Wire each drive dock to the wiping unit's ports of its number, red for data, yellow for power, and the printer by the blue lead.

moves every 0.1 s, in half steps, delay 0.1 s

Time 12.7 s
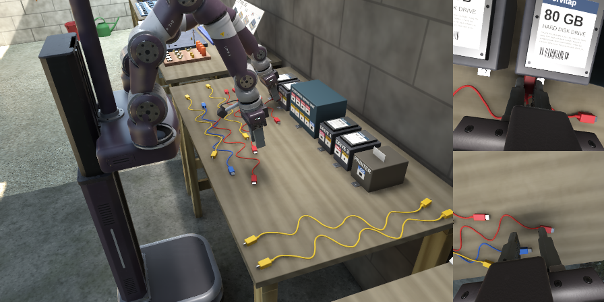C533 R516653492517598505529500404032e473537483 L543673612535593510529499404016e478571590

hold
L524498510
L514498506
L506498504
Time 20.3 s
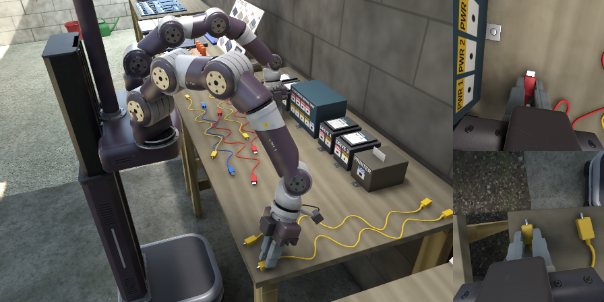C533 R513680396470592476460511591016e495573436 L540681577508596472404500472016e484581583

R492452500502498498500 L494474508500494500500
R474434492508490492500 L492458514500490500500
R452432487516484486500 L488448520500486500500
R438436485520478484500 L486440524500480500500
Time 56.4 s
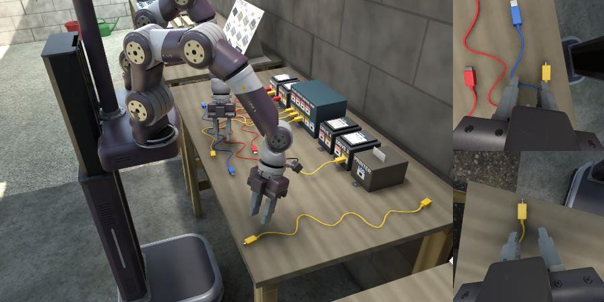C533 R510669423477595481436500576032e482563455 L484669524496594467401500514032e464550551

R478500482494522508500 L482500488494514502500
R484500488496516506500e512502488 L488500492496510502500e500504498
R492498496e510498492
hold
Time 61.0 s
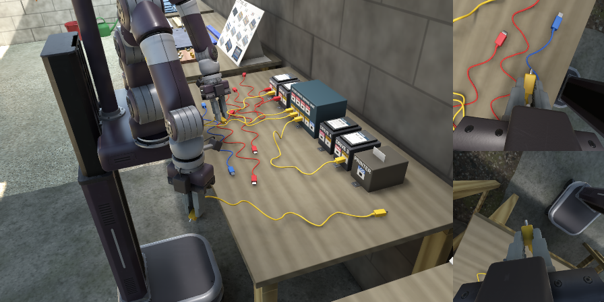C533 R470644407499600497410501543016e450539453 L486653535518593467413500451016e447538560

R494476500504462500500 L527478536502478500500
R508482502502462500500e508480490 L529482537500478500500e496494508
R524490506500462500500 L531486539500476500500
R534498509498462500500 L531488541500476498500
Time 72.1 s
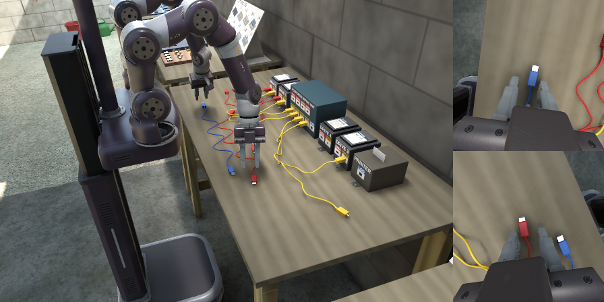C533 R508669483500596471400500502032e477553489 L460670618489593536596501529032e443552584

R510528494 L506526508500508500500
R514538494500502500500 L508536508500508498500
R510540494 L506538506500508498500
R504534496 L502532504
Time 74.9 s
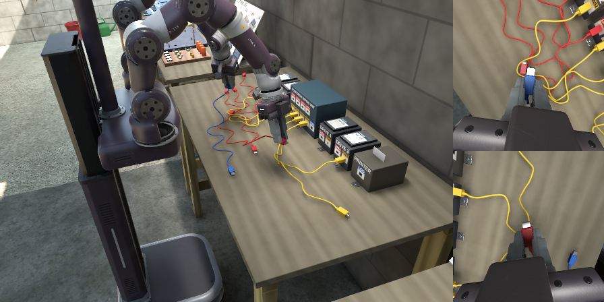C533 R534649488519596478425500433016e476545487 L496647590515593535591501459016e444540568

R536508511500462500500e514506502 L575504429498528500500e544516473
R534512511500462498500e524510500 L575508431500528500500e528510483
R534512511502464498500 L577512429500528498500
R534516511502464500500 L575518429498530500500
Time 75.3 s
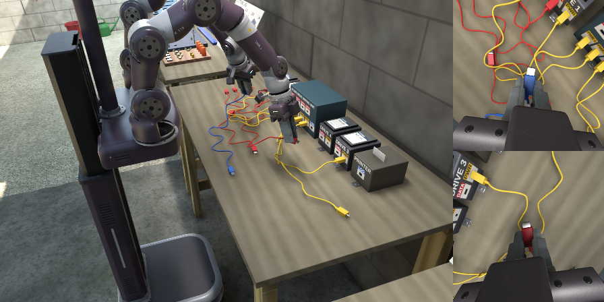C533 R542651490525596484447499415016e481547487 L512648575522593531581501441016e454543562

R536518511500462500500 L575524429498532500500
R536522511500462498500 L573532433500532498500
R534524511500464498500 L569540435500532498500
R534526511502462500500 L567546437498532498500
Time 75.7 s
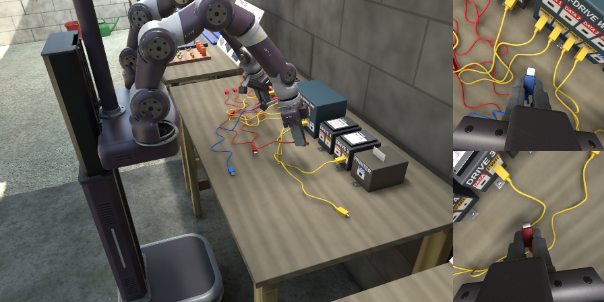C533 R550656493528596492472499404016e487551487 L528653560528593525566501425016e464551556

R534528511502462500500 L565548443498530498500
R538532513500462498500 L563546449498528498500
R540534515500464498500 L555540461500526498500
R544534517500464500500 L551536471500524498500
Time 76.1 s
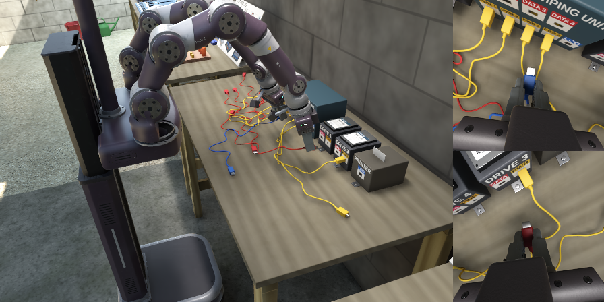C533 R559663495529596500500500400016e495557487 L543663547532593518548500412016e474563550

R548534517502466498500 L554534479500522498500
R544532517502472498500 L550530487498518500500
R534524513500480498500 L540524491498514500500
R520512510500488498500 L524514496500510498500
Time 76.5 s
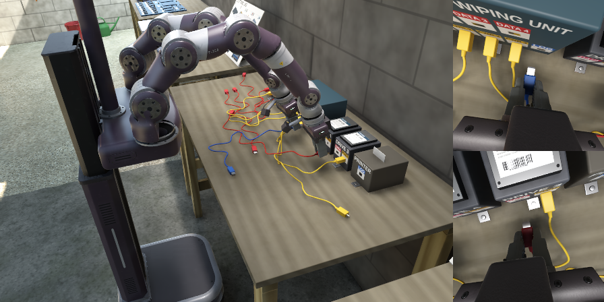C533 R569671498528596507524500403016e504567487 L554671542535593513533500406016e481574549

L508504500
hold
hold
hold
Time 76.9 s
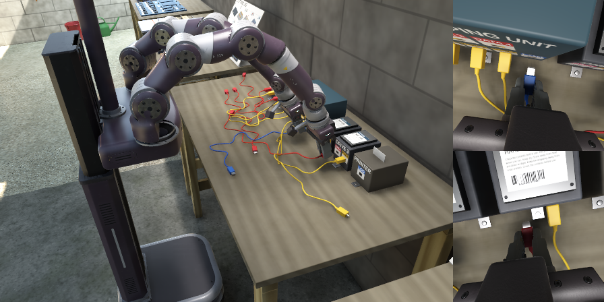C533 R572672499528596509529500404016e505570487 L558673541536593511529500404016e483578549

hold
hold
R498498504 L498498504
hold
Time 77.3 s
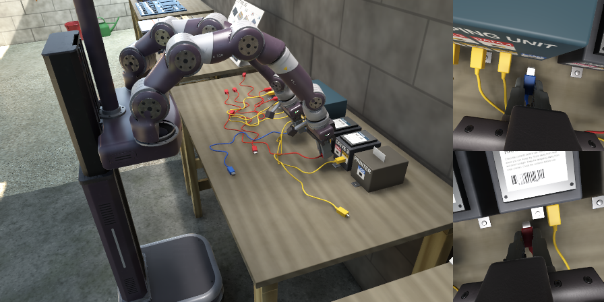C533 R572673499528596509529500404016e506570487 L558673541536593511529500404016e483578549

L498498504
hold
hold
R508496504 L506500502
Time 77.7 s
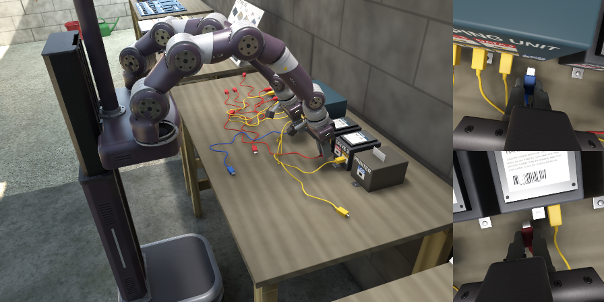C533 R572673500528596509529500404016e506570487 L558673541536593511529500404016e483578549

R518496506 L516500506498502498500
R522498506 L520500508
R518498506498500498500 L518498508
R516498506 L516498506
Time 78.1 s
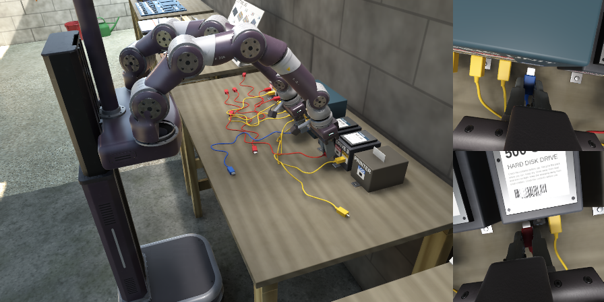C533 R576672500528596509529500404016e507572487 L561673542536593510528499404016e484580550

R516498508500500498500 L516498506
R526498510502500494500 L526498510500500496500
R534498513502500492500 L536498513500500492500
R544498515504500490500 L542498513502500490500
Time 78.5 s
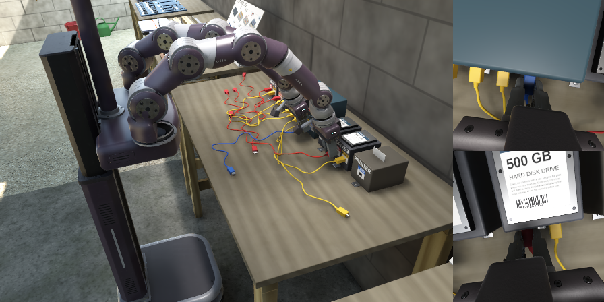C533 R577673501528596508529499404016e509575488 L563673543535593510528499404016e486584550

R550496517504498488500 L548498515502500488500
R550496517 L550498515502500488500
hold
R542496515
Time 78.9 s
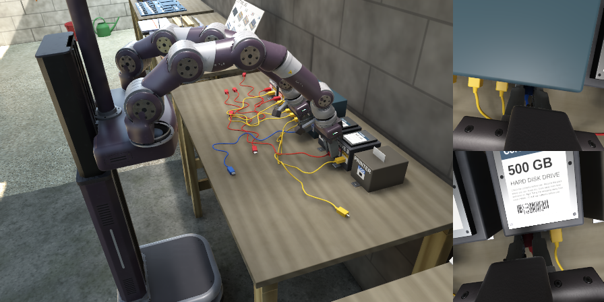C533 R579673501528596508530500404016e510578488 L564673543536593510528500404016e487587551

R542496515504500488500
hold
hold
R530496511 L530498509
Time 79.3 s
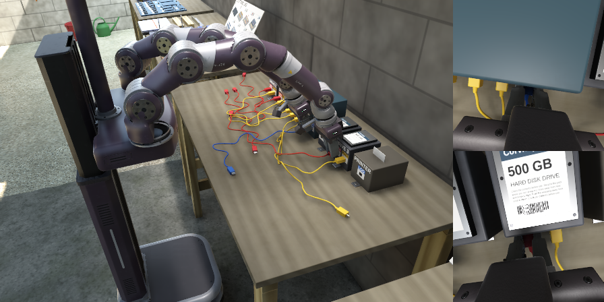C533 R579673501528596508529500404016e510578488 L564673543536593510528500404016e487587551

R518498508 L518498506
R508498504 L510498504
R502498502502500492510 L502498502502502492510
R502498502502498494508 L502498502502502494508
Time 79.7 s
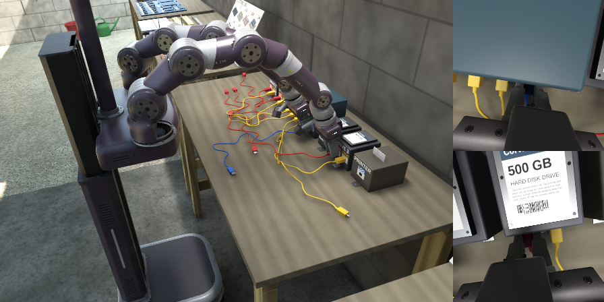C533 R579673501530595509529500404016e509575488 L564673543538592511529499404016e486584550

R496500502 L496502502
hold
R494496502500500498500 L494492500500500498500
R486476496 L486476498
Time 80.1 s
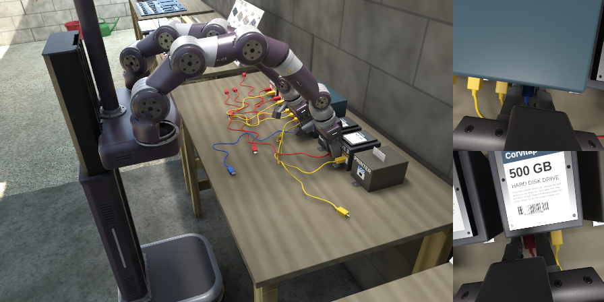C533 R579673501532594510530499405024e508573488 L565674543540591511528499404024e485583550

R474456486500504500500 L472460501500496500500
R457452461502516500500 L444454513500486500500
R449460437502528500508 L419460530502476500508
R461478427500536500500 L411474544502468502500
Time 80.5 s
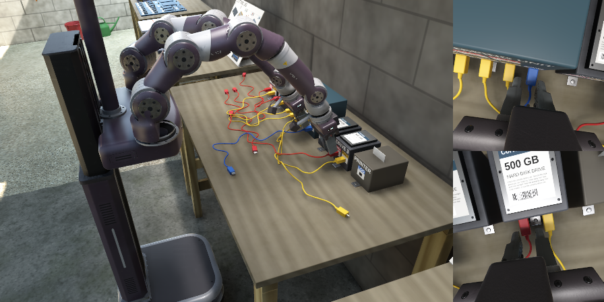C533 R574666497533594508525500403024e503565485 L559667544540591513533499405024e481573550

R479492428498538500500 L413492554500464502500
R493502432498538500500 L417504562500464502500
R497506432500540500500 L419506566500462504500
R497504434500540500500 L419504566498462504500
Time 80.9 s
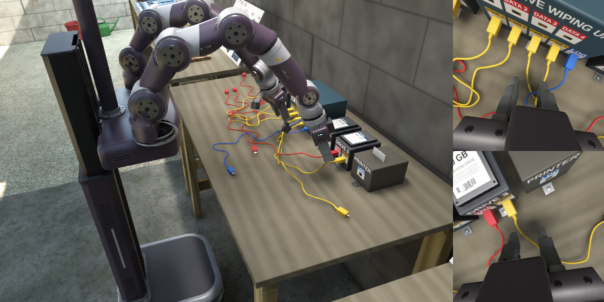C533 R569664482535594499498500400032e500560480 L540664555535591522554499416032e472563553

R497502432498540498500 L417504566498462502500
R497502434498538498500 L417504566500462502500
R497500434498538498500 L417504566500462502500
R497502434498538500500 L419504566500462502500
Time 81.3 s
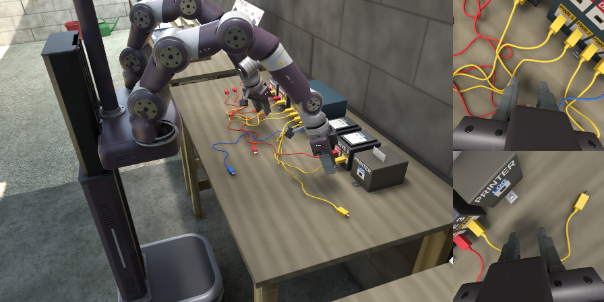C533 R568665467534593490469501405032e500562475 L524665569527592530575499434032e465558558

R499504434498538498500 L419504564498464502500
R497506434498540498500 L417508564498462502500
R495508436498538500500 L419510564500462502500
R497510436498538500500 L421512561500464502500
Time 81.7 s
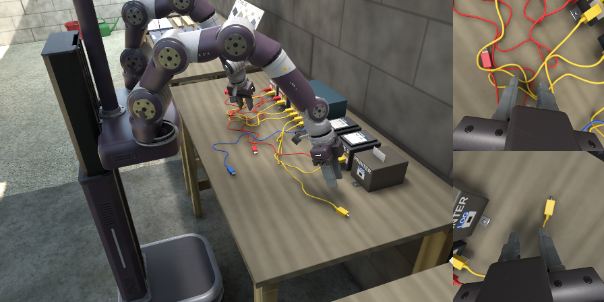C533 R568666453530593480443501418032e501564470 L507666582518592534590499457032e459555564

R499510442496534498500 L429514557500468502500
R497508456496526498500 L445512543500474502500
R497504472498518498500 L463506529500482502500
R498502486 L478502516
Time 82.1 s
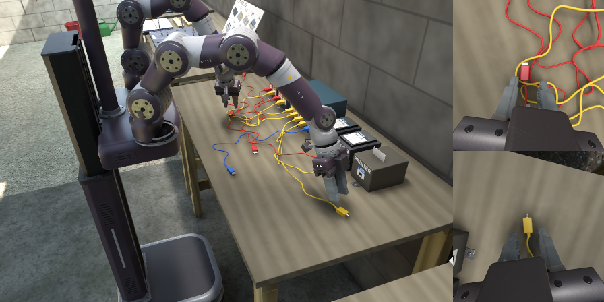C533 R568669440524593472425500434032e502569466 L493669594509593537598499479032e454555570

R498500496500502500500 L492500506500496500500
hold
R498496500
R498498500 L498500502500500500489
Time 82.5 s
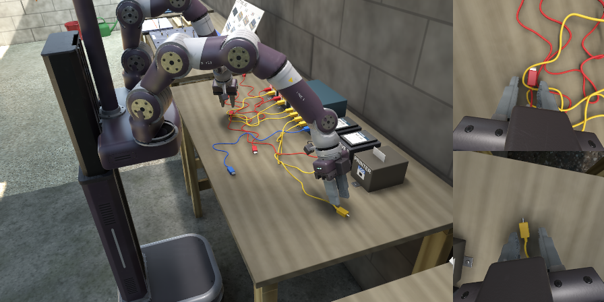C533 R568669438523593471422500437032e503570465 L491670596507593537599500483032e454555571

R504512502500502500500 L504512506500498500500
R510526504500504500500 L508526508500494500500
R514536506500504500500 L510536508500494500500
R510538504 L508538508500496500500
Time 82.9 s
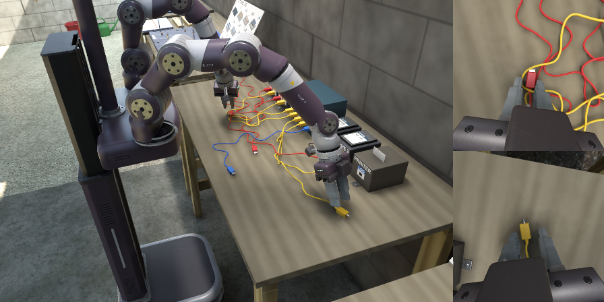C533 R569672439523593471421500438032e505573465 L492673596505593537599500485021e456558572

R504532502500502498500 L504532504
R498522500500502498492 L498524500500498498500
R496512500 L496512500
L498504502
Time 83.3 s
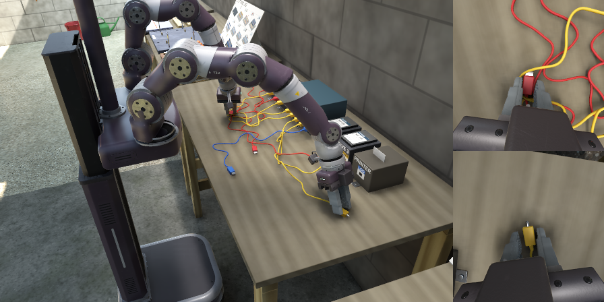C533 R571680439523593470420500440024e507579465 L493680597504593537599500487021e460564572

L498502502
R500498502
R500498502498500500476 L498502502500500500490
L498502502500500500490
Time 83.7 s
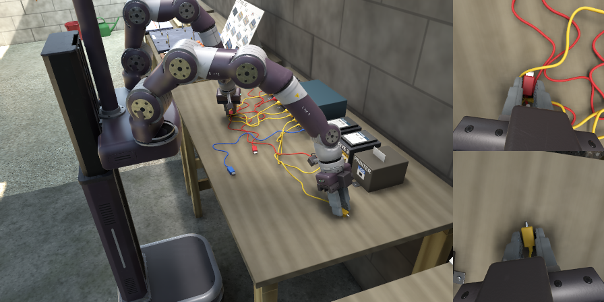C533 R571681439523593470420500440024e507580465 L493680597505593537599500488021e460565572

L498502502500500500492
L496502502500500500492
L496502502500502500492
hold
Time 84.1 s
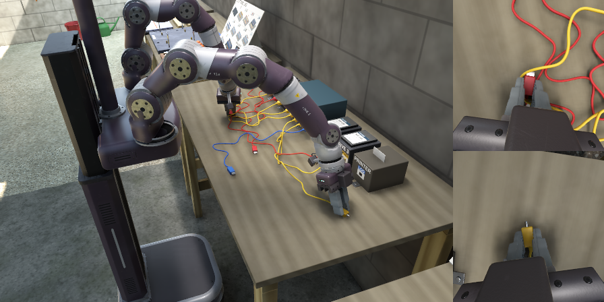C533 R571681439523593470420500440016e507580465 L493680597505593537599500488016e460565572

L498502502500500500500
hold
hold
R496476508500496500500 L494498480
R494454516502490500500 L493490456
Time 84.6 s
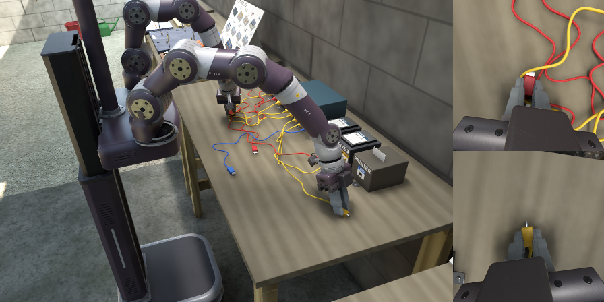C533 R571681439523593470420500440016e507580465 L493680597505593537599500488016e460565572

R493432528502484500500 L493464448500502500500
R491418542500478500500 L499434450498504500500
R487412552500472500500 L515416462498514500500
R485414558500470502500 L535410471500524502500
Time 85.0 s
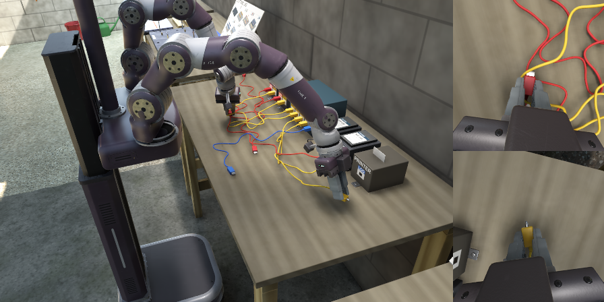C533 R570668445526593473428500431016e503569468 L493673587506593538599500486016e456559566

R487424566500468502500 L550412475500530502500
R487436570502466502500 L556420475500534500500
R485456572502464500500 L558434473500534500500
R483472576500464500500 L559450471500536500500
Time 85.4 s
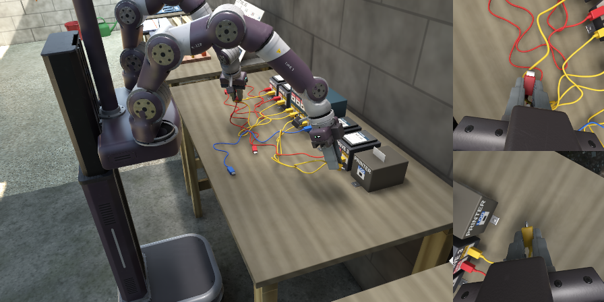C533 R567652458532593479446500416016e495555473 L502655581513593535594500465016e452548564

R481490578500466502500 L558470473498536500500
R481502580502464502500 L558484473498536498500
R483512580502464500500 L558494473500536498500
R481520578502464500500 L557500471500536498500
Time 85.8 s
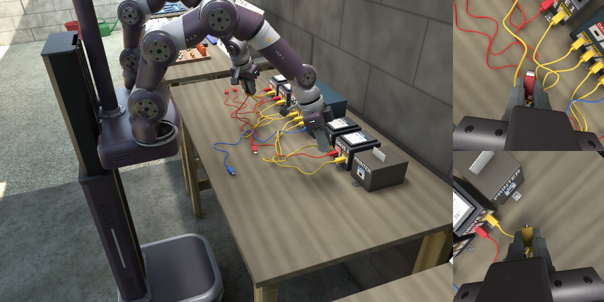C533 R564649475536593488470500405016e490551479 L515648574521593530581500442016e454546562

R481528578500464500500 L557504471500536500500
R481536576500464500500 L557506471500536500500
R483546576502464500500 L557510471498536498500
R487552574502466500500 L556514473498536498500
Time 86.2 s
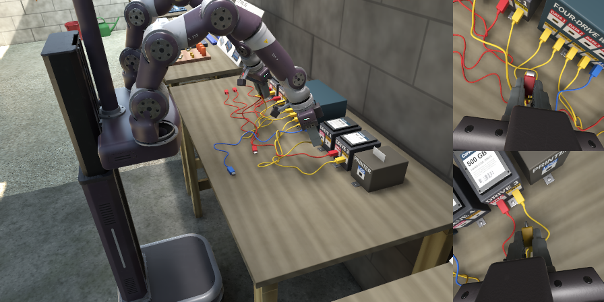C533 R561655491537593498496499400016e491553485 L528649568528593524562501422016e460549561

R495550568502470500500 L560520475498534498500
R507544560502474500500 L560524479500530498500
R519540554500478500500 L560530485500526498500
R527536548500482500500 L556532493500520500500
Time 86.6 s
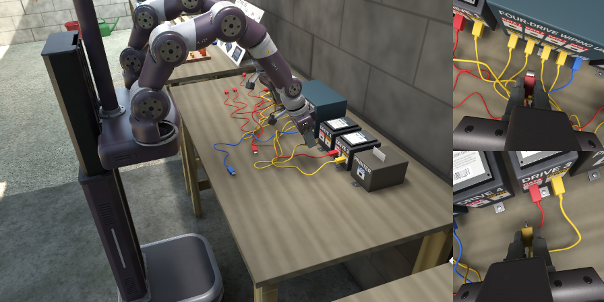C533 R561665506537593507518500402016e496559491 L541653562534593516541501409016e469556560

R527526538502486500500 L544526497498514500500
R521518528502490500500 L532520499498510498500
R510508514 L516510500500506498500
R500500504500498498500
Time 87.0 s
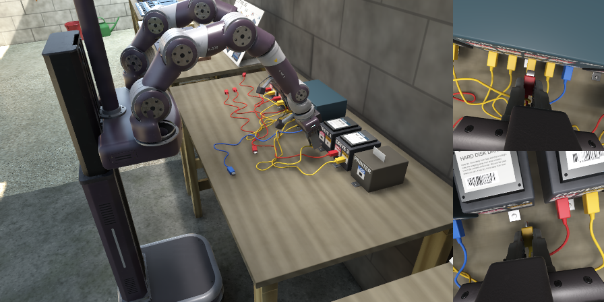C533 R567672514535593511529500404016e501567495 L552659561535593511530500405016e476564560

hold
hold
hold
hold
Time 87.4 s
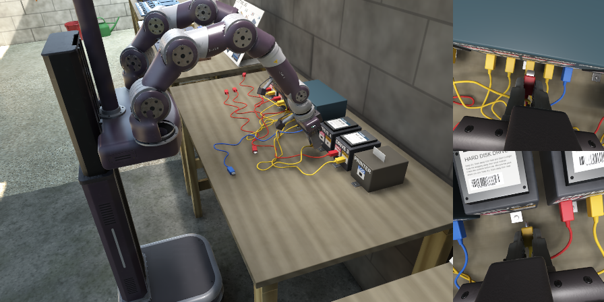C533 R567672514536593511530500404016e501567495 L552660561536593511529500404016e477564560

R510500504 L508498504498500502500
R520500506500500502500 L518498506496500504500
R520500508 L520500506
R518498508 L516500506
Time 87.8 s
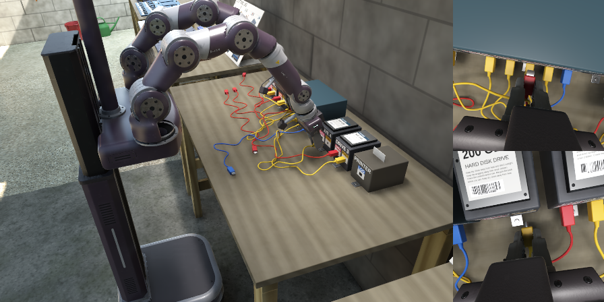C533 R569672515535593511530500404016e503569495 L555660562534594510529500404016e478566561

R516498506500500498500 L514498506
R516498506 L514498506500500498500
R526496508500500496500 L524498510502500496500
R534496511502500492500 L534498511502500492500
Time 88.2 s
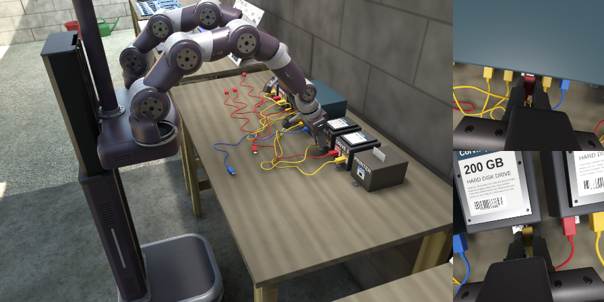C533 R572673516534593511530500404016e504572496 L557660562533594509529499404016e480569562

R542496515504500490500 L542498515502500488500
R550496517504500488500 L548496517
R550496515 L548496517502498488500
hold
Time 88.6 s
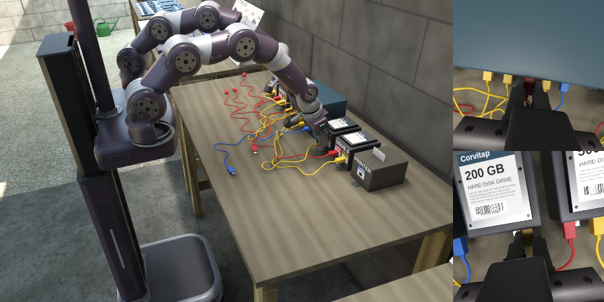C533 R574673516534593511530500405016e506575496 L559660563533594509528499404016e482572562

hold
R530496509 L528498511
R518496506 L518498508
R508496504 L508498504
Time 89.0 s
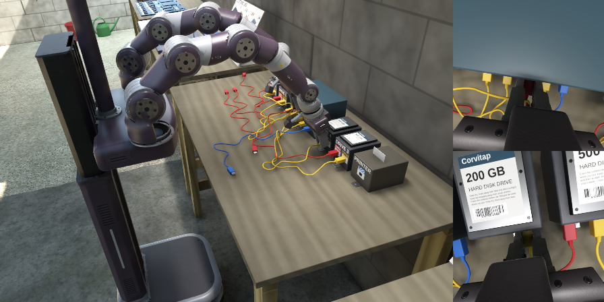C533 R574673516535593511530500405016e506575496 L559660563534594509529499404016e482572562

R502498502502500492510 L502498502504502492510
R500498502502500494508 L502498502502502494508
hold
hold
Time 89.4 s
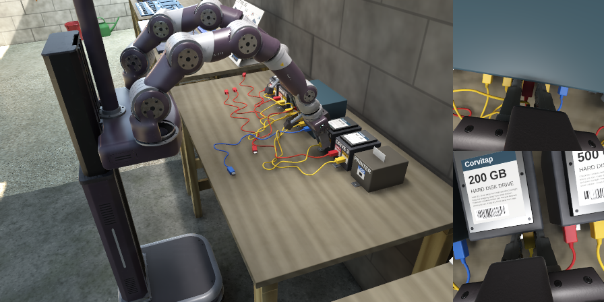C533 R575673517538592512530500405024e504572496 L560660563537592511529499404024e480569562

R494492498500500498500 L492496500
R486474496 L478498494
R474458496500504500500 L460498489500500500508
R454456497498516506500 L436494487500496500500
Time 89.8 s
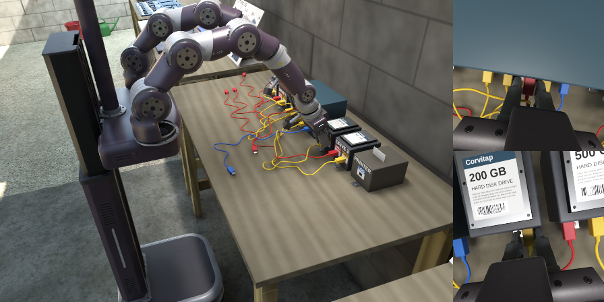C533 R574671516539591512530500405024e503569495 L558660563538592511529499404024e479567561

R442464499496528512508 L420488495500490500500
R444474501496536514500 L424474513502480500500
R448486505498536516500 L437464531502470500500
R454494507498536516500 L447468549500466502500
